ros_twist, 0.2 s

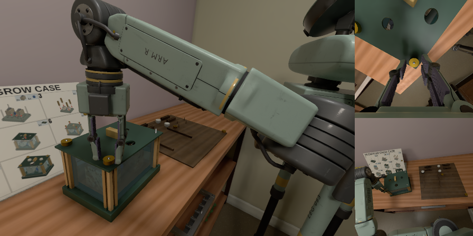R 624 329 188, 0 0 -100, -90 -44 0, 34. Base. Camera 401 586 395, 27 -90 -34, -94 -32 11

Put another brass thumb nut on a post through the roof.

twist: {linear: {x: -0.025, y: -0.071, z: 0.110}, angular: {x: 0.00, y: 0.00, z: 0.00}}
gripper: {position: 0.034}
cmd_vel: {linear: {x: 0.000, y: 0.000}, angular: {z: 0.00}}
